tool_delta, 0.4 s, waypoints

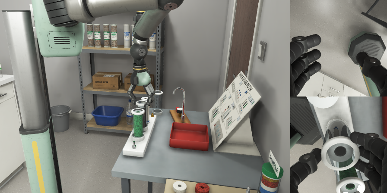R -15 402 1026, 5 100 0, 93 -5 -35, 49, tips 0 -32 144, 23 24 145, 0 35 147, -23 28 146. L -30 175 1711, 1 100 -1, 35 -1 -94, 52, tips 0 36 145, 23 -33 147, 0 -34 146, -23 -34 146. Base. Camera 1429, 0 34 94, 100 0 0

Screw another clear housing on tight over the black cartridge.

R502503501499495603485t500525493i500492498m500479495r500487497 L500500500500500500501t500501500i500500500m500500500r500500500 B500500500
